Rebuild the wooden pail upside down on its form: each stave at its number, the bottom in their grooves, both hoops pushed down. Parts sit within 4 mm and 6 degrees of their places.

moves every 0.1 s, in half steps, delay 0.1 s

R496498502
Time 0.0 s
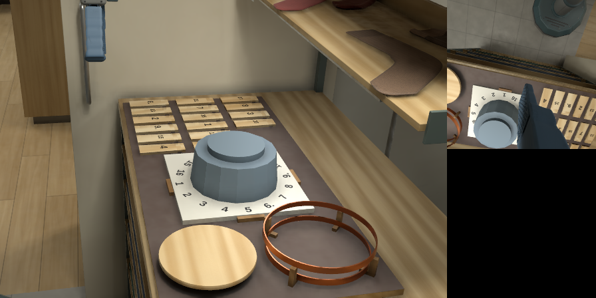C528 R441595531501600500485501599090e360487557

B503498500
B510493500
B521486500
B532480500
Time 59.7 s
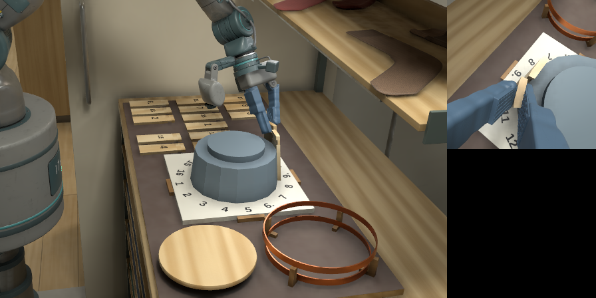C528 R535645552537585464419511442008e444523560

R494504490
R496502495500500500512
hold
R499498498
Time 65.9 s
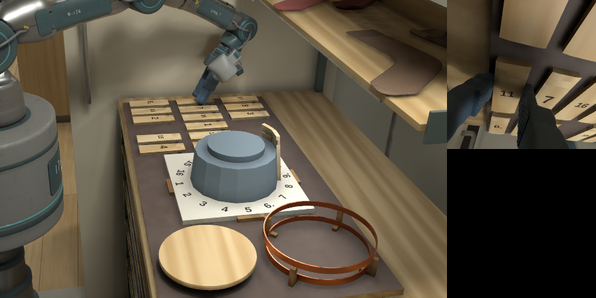C528 R490670652456587478522487403037e451578609

hold
hold
R498492494
R495482489
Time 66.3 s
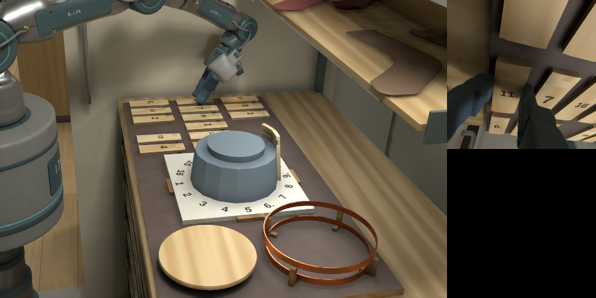C528 R490670652456587478522487403037e451578609

R483468464493504505500
R470458434489510511500
R458456409485516515500
R450460397479520517500
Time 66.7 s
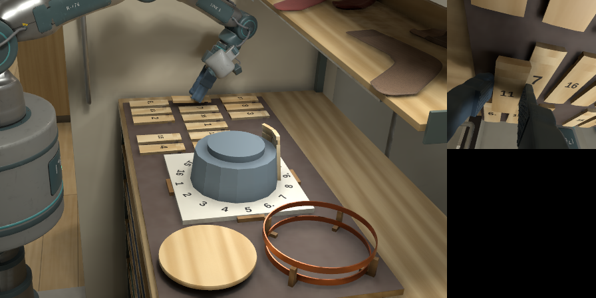C528 R487665643451584476518482403037e451570606

R447464394477524518500
R447466399475528517500
R452468405476530515500
R455470413475530513500
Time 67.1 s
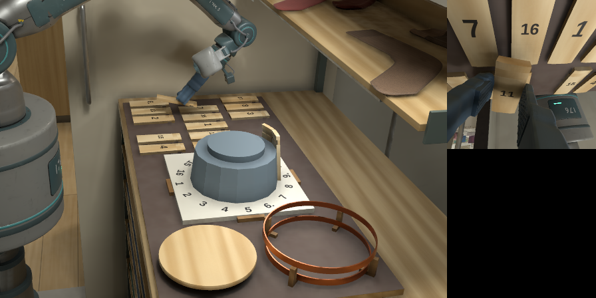C528 R476658623438574473504469405037e452557597

R460472419475532513500
R462474425474532511500
R467476431476532510500
R469478437475532508500
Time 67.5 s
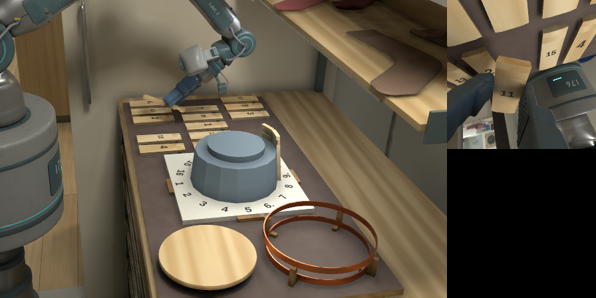C528 R468654607427564477486453413037e453549589

R473480440475532508500
R476480443475532508500
R478482447475532508500
R479484450475532508500
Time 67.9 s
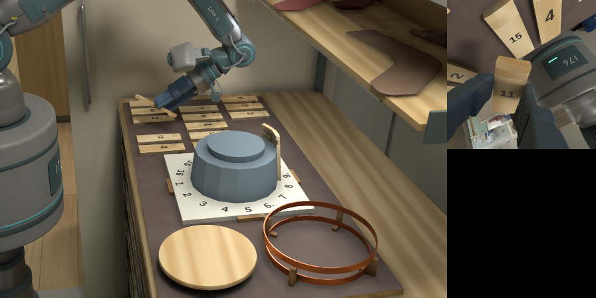C528 R463650596419557484471438427037e455545580

R482484451474530506500
R484484457476528506500
R488488472486518504500
R495494487494508502500
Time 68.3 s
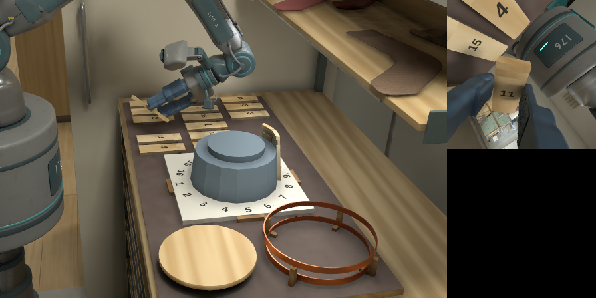C528 R460647587414551493460426446037e457542572

hold
hold
hold
R493492483490512502500
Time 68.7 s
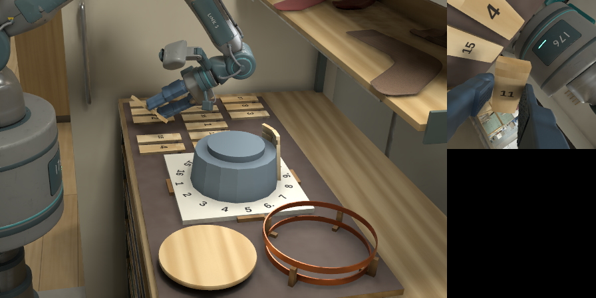C528 R460647586414550494460425447037e457542571

R489488468481524506500
R487486460477532507500
R490486461477532507500
R491486463475530508500
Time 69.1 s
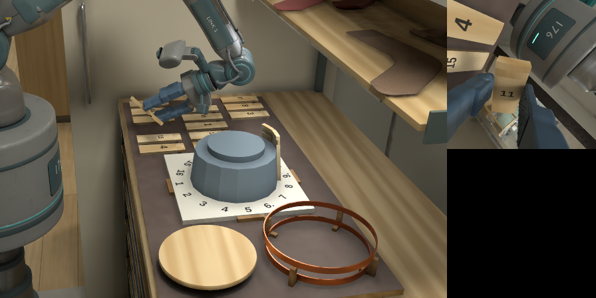C528 R458646581412547502455418464037e458541566

R491488463476530510500
R492488464474530511500
R494488466474530511500
R495488467476530510500
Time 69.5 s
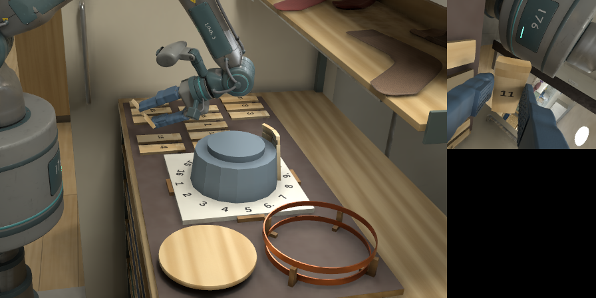C528 R457643573410542514456411489037e459540557

R495490467476530510500
R498490468476530510500
R500490470474530511500
R500490470477530512500
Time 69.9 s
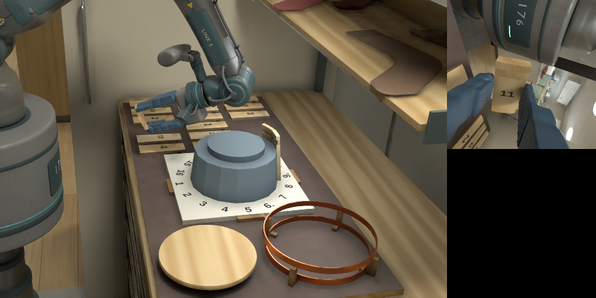C528 R457642567412539526463408514037e459539548

R500490470477530512500
R500490470477530512500
R501490471475530513500
R504492472476530515500
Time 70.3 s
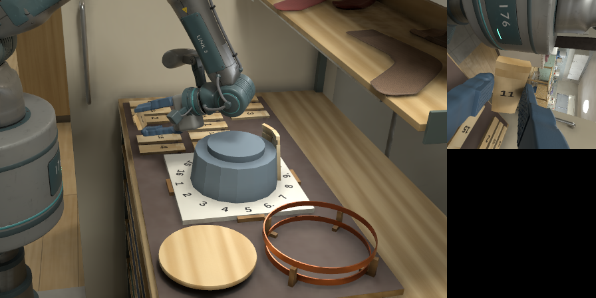C528 R457640560416537539477409536037e458538539

R505492472478530516500
R507492471478530516500
R505492472478530516500
R507492471478528516500
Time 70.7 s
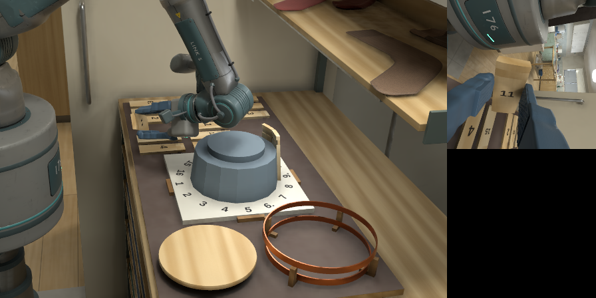C528 R459639554421535551496415553037e457537531

R507492471479528517500
R510494472479530517500
R512494471479530517500
R514494470479530517500
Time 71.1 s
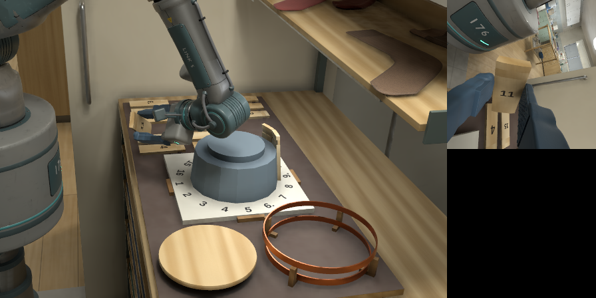C528 R461638548429534562518425563037e455537523

R514492470480528519500
R516494472480530519500
R518496471480530519500
R520496470480530519500
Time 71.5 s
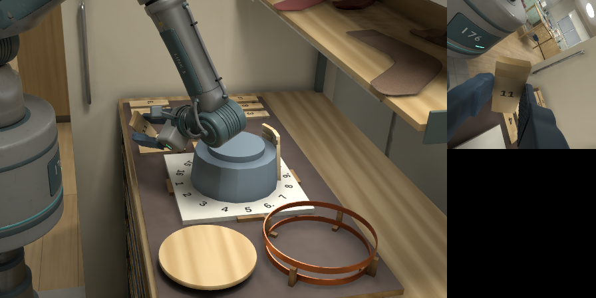C528 R464637542438534571542438566037e453537515

R520494470481528521500
R522494469483528520500
R525496468483530520500
R529498466483530522500
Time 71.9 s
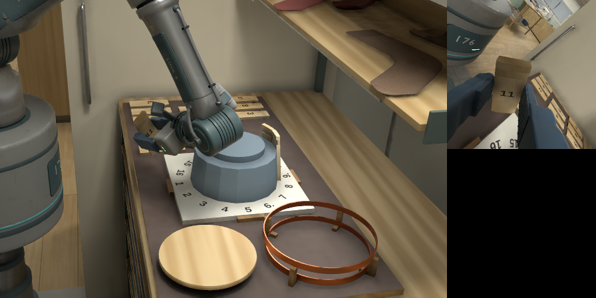C528 R469636535448535578563454563037e451537509

R530498463483530522500
R535498464483530522500
R538498462483530520500
R545500462485530521500
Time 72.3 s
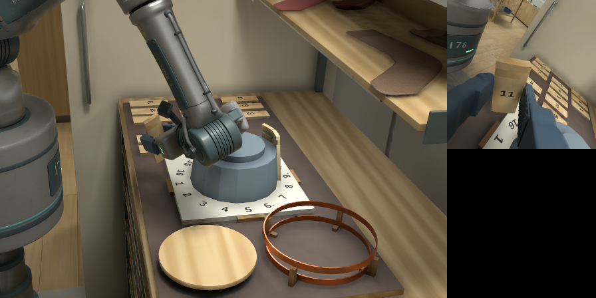C528 R476636527460538584581473551037e449539503

R550502459485530521500
R560506457485532521500
R568506456483532520500
R582510453484532518500
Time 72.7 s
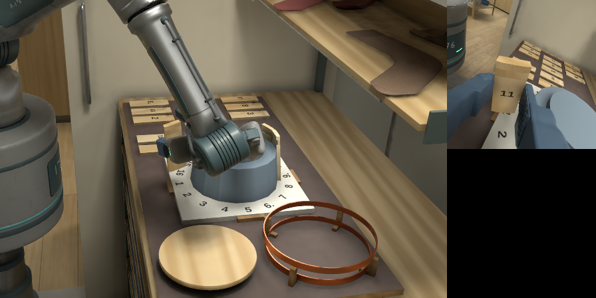C528 R487637518472541587594491534037e448542498

R595514452482530514500
R603520457484526509500
R609524465484522504500
R612532477485516500500
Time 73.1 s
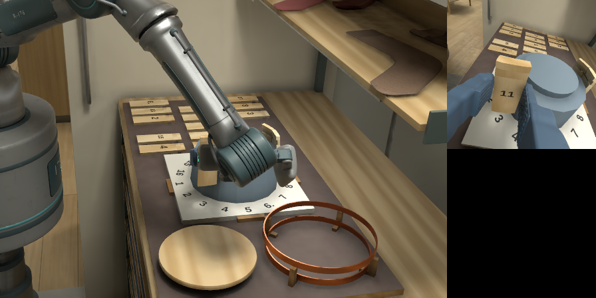C528 R507641508484549586599504516037e451551494

R606536488488512496500
R578536506491506495500
R546532517
R518518516
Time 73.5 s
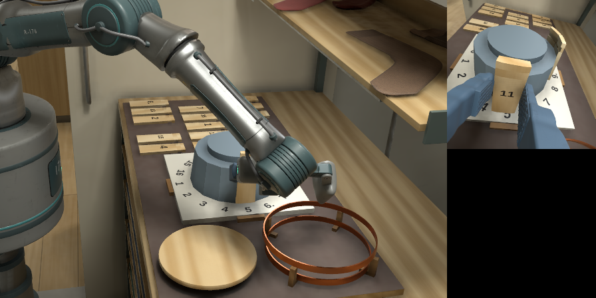C528 R526648506490555583600504509037e458566494

hold
hold
hold
R499498503498500501500
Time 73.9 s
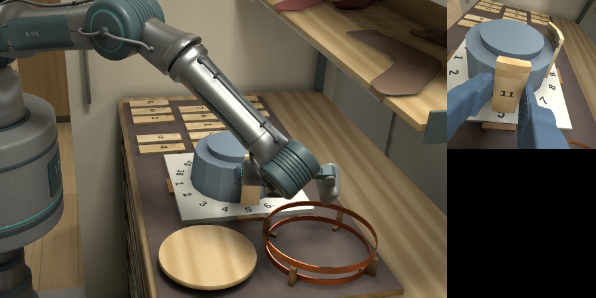C528 R527650507491555583600503509037e460568495

hold
hold
R489504520
R482512536497500499500
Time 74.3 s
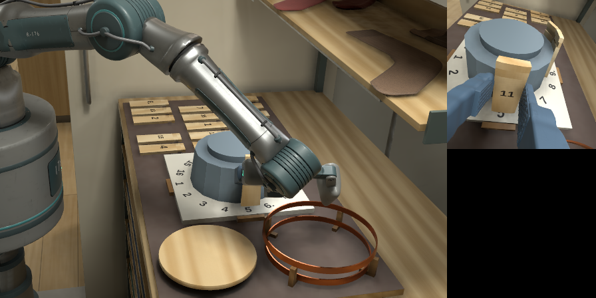C528 R527650507491556582600503509037e460568495

R484512535
R491506521
R495504509
R497502503500500500510
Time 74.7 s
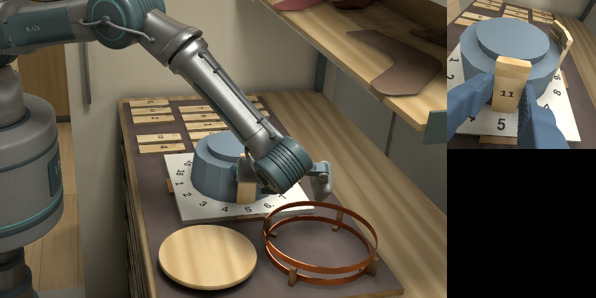C528 R525653513491557582600503509037e460564498

R499500503500500500508
hold
hold
hold
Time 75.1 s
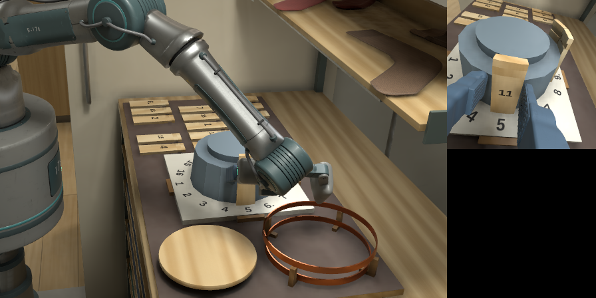C528 R525653513491557582600503509045e460565498

R498496501
R500496500
R500498500
hold
hold
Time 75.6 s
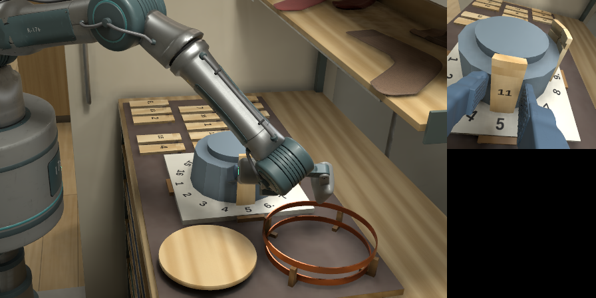C528 R526653513491557582600503509045e460565498

R498496501
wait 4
R495498504
hold
hold
hold
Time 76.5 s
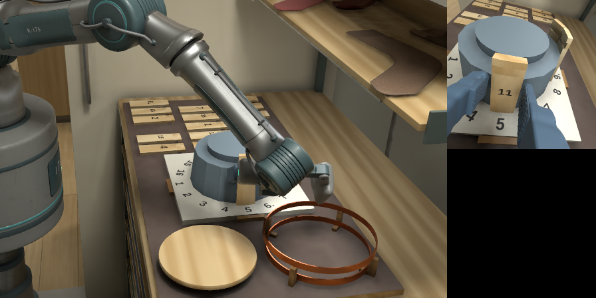C528 R526653513491557582600503509045e460565498

R500492489
R503486477499498498479
R499474472496490495500
R490464480492480490500
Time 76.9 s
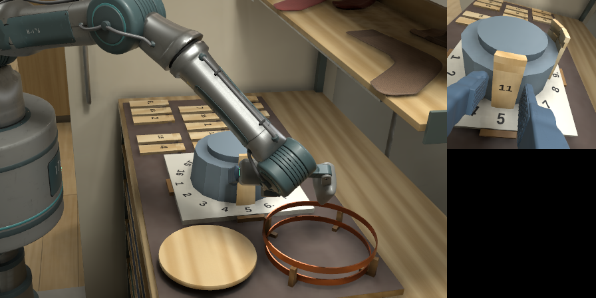C528 R526652510491557582599503510044e460566497

R480452489488472486500
R474450496485468485500
R471452497485466485500
R470458500486466486500
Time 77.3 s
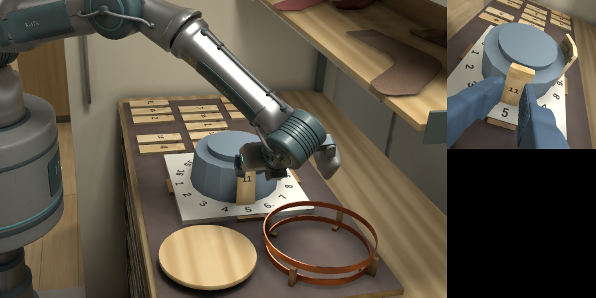C528 R523643507481565573596495529024e459560499

R470462500487466484500
R471466499487466484500
R475472497485468485500
R478476499485468485500
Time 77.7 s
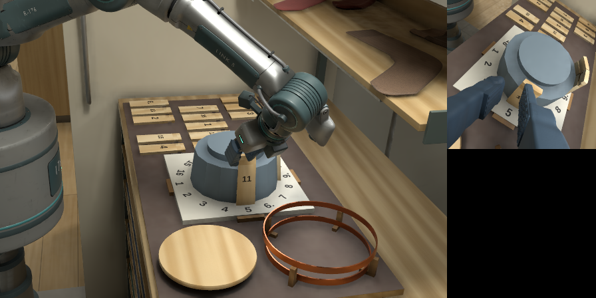C528 R517636507473574561585489551024e456550504

R481480501487466484500
R485484500487466484500
R487488501487468484500
R490492502487468484500
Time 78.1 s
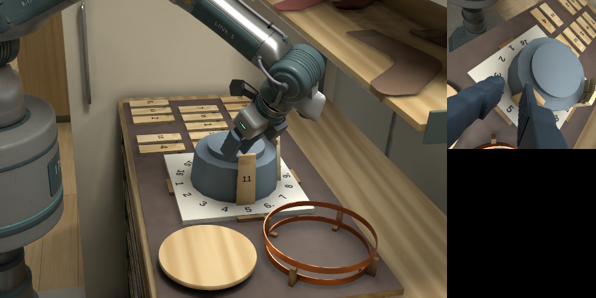C528 R515633506469583547570486570024e454542509

R493494503487468484500
R496498506487466484500
R499500507486466482500
R502500510486468482500
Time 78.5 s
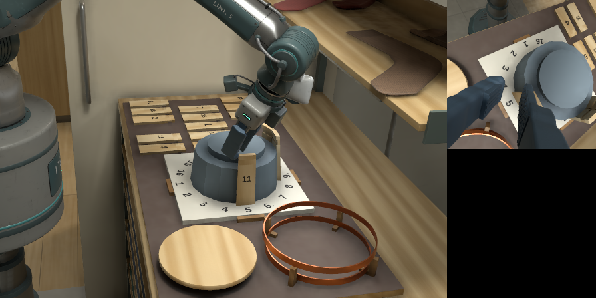C528 R514633507470590532550487586024e452535515

R503502512486468482500
R504504516486468482500
R506506519486468482500
R507506521486468482500
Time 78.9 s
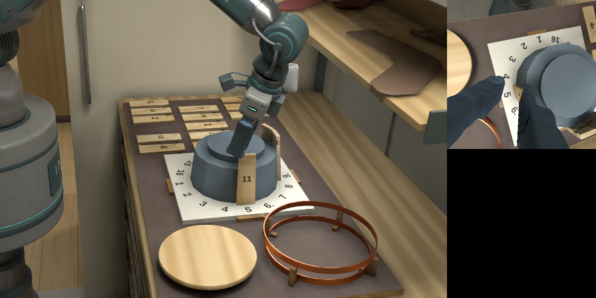C528 R515634509476596516528491596024e449529521

R509506522486468482500
R508506525487468484500
R508506525488468481500
R507508523488468481500
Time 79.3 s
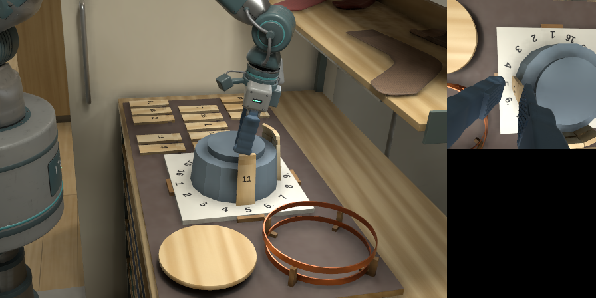C528 R517636514485599503504498600024e446525528

R508506518488468481500
R506506515486470482500
R504502509489476485500
R500500506494482490500
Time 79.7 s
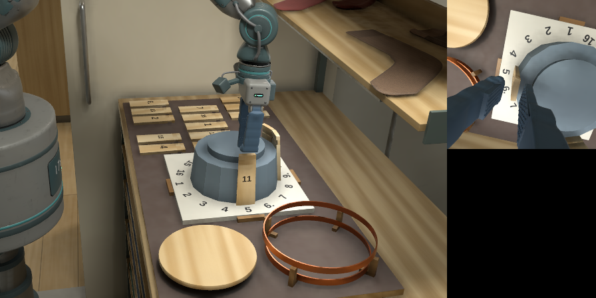C528 R519638517499600492483508598024e442520533

hold
R498498501499496498500
hold
R496498502
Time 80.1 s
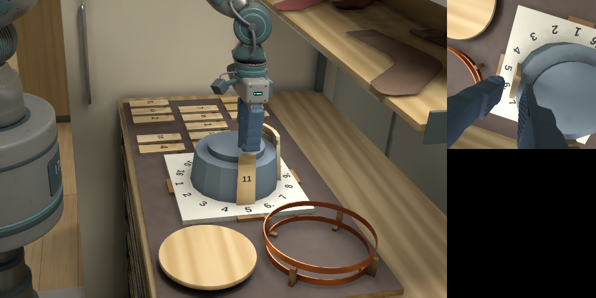C528 R520638517502599490477510597024e441518534

hold
R497510499499502498500
R500530494
R499544492497502499500
R501542491
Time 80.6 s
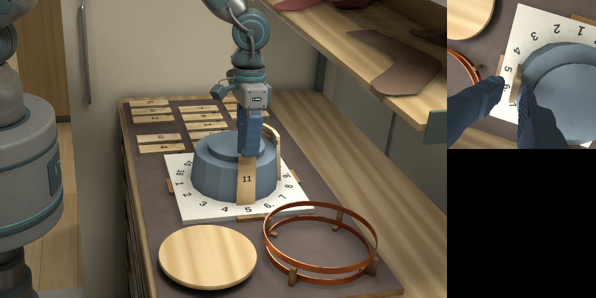C528 R520642516503599490478511597024e442519534

R498530494
R498516496
R498506496
hold
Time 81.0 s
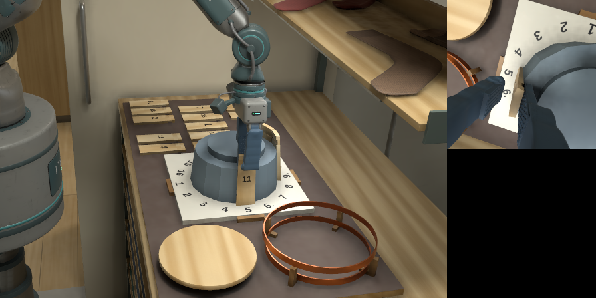C528 R520648515503599489478512597024e445523533

hold
hold
R497496503500500500475
hold
hold
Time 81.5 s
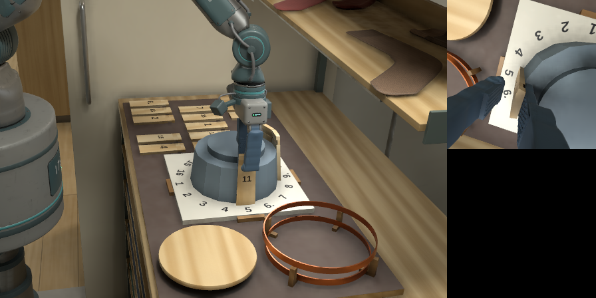C528 R520648515503599489478512597024e445523533

hold
hold
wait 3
R499488498
R500478496499498498500
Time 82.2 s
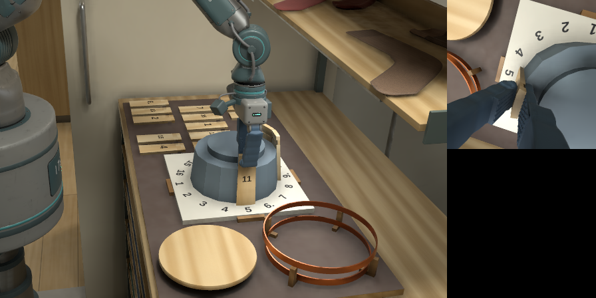C528 R520648515503599489478512597008e445523533

R501458491501488497500
R496444491501476497500
R495428493500468496500
R492420501500464496500
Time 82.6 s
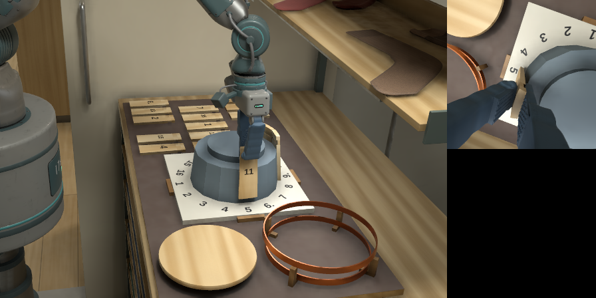C528 R521641513505599489471512595008e442519532

R489416511500462496500
R485418517500462496500
R484422524498462496500
R483426527498462496500
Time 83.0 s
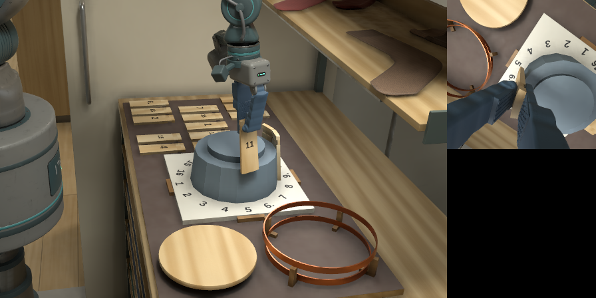C528 R519625514511599491447513584008e431511534

R481434532498460496500
R481440536498460496500
R480446541498462496500
R481452543498462496500
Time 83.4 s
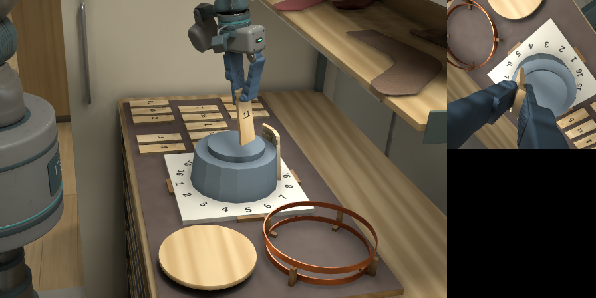C528 R516612520516598494427516566008e421505537

R482460545498462496500
R481468547499462498500
R481478549499462498500
R484484550497462499500
